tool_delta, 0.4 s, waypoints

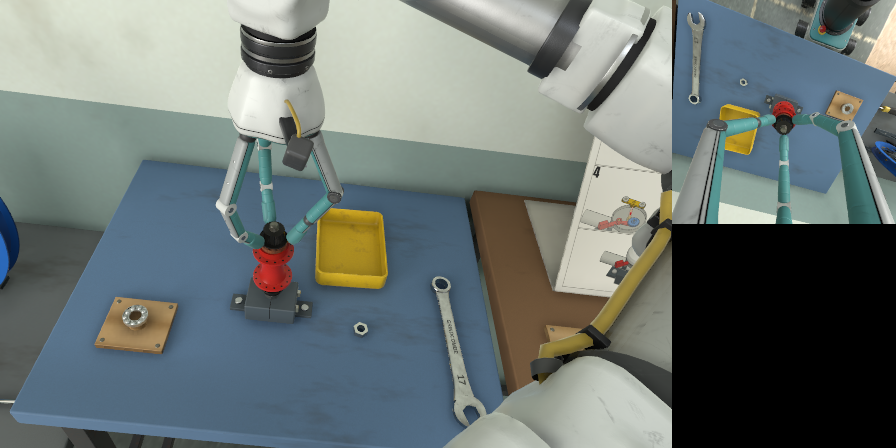R -26 401 374, 0 100 0, -97 0 24, 30, tips 0 -22 200, 18 11 200, -18 10 200. Camera 554, 8 71 70, 99 -11 0

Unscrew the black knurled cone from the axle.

R500500500500500497494t500505500i495497500m504497500
